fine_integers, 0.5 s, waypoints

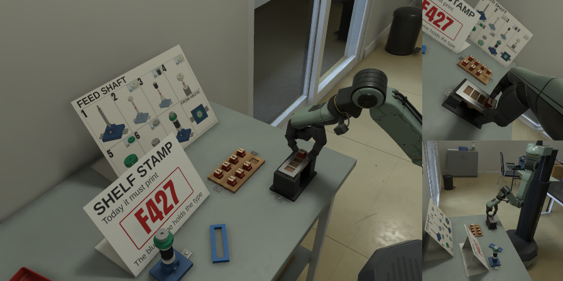R 574 22 97, 0 0 -100, 91 -40 0, 16, tips 20 31 148, 21 79 149, 8 53 79, -14 50 71. Camera 584 774 749, 25 -73 -64, -96 -27 -7
57380,2219,9678,-26315,-17154,-34,1593,1970,3114,14815,2050,7941,14899,822,5293,7940,-1413,5030,7061

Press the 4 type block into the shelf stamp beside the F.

63586,2962,11911,-26330,-17142,-20,1777,1973,2912,14887,2001,8239,14984,821,5191,8872,-1367,4869,7867
